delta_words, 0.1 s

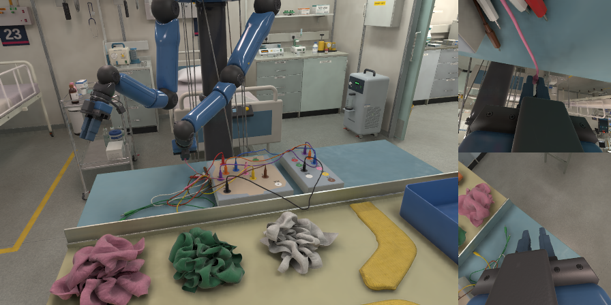R -496 376 971, -30 80 -52, -86 0 50, 21. L -210 570 1195, -13 77 63, -98 0 -21, 10. Base. Camera 630, -1 42 91, 100 3 0

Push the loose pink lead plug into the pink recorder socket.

R right 1 up 1 L right 2 up 21 near 1 tipnear 1 cw 1 tipleft 1 close 10 B500500500
